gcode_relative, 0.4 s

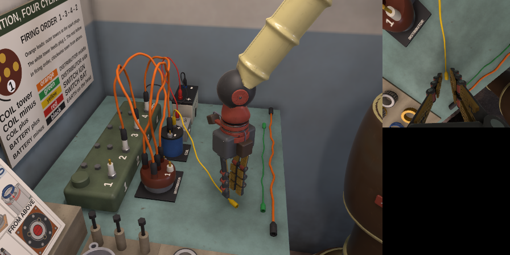R 485 -269 852, 0 3 -100, -100 4 0, 22. Base. Camera 969 184 1471, -51 -65 -55, -78 62 0

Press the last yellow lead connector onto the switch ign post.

G91 G1 X-0.2 Y1.4 Z-12.6 A0.4 B-0.3 C0.5 S21.8
